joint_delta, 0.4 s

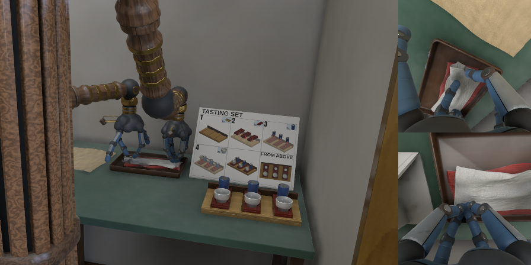R joints 4 30 -10 58 5 -88 -40, 753 -226 29, 0 0 -100, 71 70 0, 0, tips 0 -8 179, 11 0 180, 0 7 181, -11 0 180. L joints -15 30 -16 62 8 -91 -79, 695 -33 51, 0 0 -100, 30 95 0, 25, tips 0 15 179, 139 0 161, 0 -30 179, -139 0 161. Torso joints 561. Base. Camera -776 -558 617, 95 14 -28, 17 -98 6

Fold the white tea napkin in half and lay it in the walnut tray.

Rt500529479i458500465m500457466r542500466 L500495499503499505501499i500500499m500500500r500500500 B500500500
